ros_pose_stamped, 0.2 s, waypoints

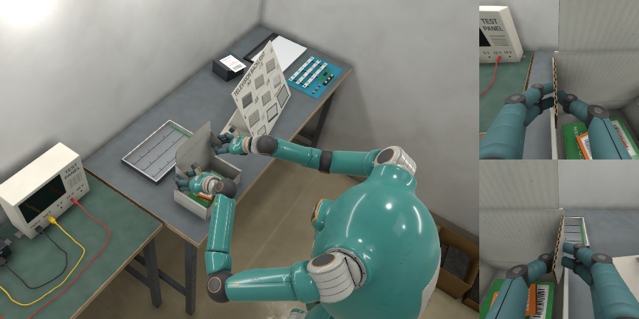R 656 -101 156, 86 9 -50, 11 -99 1, 0, tips 0 -5 143, 12 11 147, -12 9 144. L 656 99 158, 86 -10 -50, -13 -99 -2, 0, tips 0 2 143, 12 -13 147, -12 -12 144. Base. Camera 46 828 1386, 30 -57 -76, -83 -56 9
right_pose: {position: {x: 0.6555, y: -0.1011, z: 0.1561}, orientation: {x: -0.864, y: -0.050, z: -0.500, w: 0.024}}
right_gripper: {position: 0.0000}
right_thumb: {thumb_x: 0.0000, thumb_y: -0.0050, thumb_z: 0.1426}
right_index: {index_x: 0.0115, index_y: 0.0108, index_z: 0.1466}
right_middle: {middle_x: -0.0115, middle_y: 0.0086, middle_z: 0.1439}
left_pose: {position: {x: 0.6559, y: 0.0989, z: 0.1576}, orientation: {x: 0.865, y: -0.060, z: 0.498, w: 0.025}}
left_gripper: {position: 0.0000}
left_thumb: {thumb_x: 0.0000, thumb_y: 0.0018, thumb_z: 0.1427}
left_index: {index_x: 0.0115, index_y: -0.0128, index_z: 0.1472}
left_middle: {middle_x: -0.0115, middle_y: -0.0120, middle_z: 0.1441}
base: {forward: 0.0000, left: 0.0000, turn_left: 0.000}

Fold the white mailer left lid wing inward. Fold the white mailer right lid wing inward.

right_pose: {position: {x: 0.6540, y: -0.0904, z: 0.1561}, orientation: {x: -0.864, y: -0.063, z: -0.499, w: 0.032}}
right_thumb: {thumb_x: 0.0000, thumb_y: 0.0152, thumb_z: 0.1294}
right_index: {index_x: 0.0115, index_y: -0.0153, index_z: 0.1336}
right_middle: {middle_x: -0.0115, middle_y: -0.0074, middle_z: 0.1359}
left_pose: {position: {x: 0.6545, y: 0.0884, z: 0.1576}, orientation: {x: 0.865, y: -0.070, z: 0.496, w: 0.033}}
left_thumb: {thumb_x: 0.0000, thumb_y: -0.0192, thumb_z: 0.1287}
left_index: {index_x: 0.0115, index_y: 0.0152, index_z: 0.1343}
left_middle: {middle_x: -0.0115, middle_y: 0.0040, middle_z: 0.1371}
base: {forward: 0.0000, left: 0.0001, turn_left: 0.000}
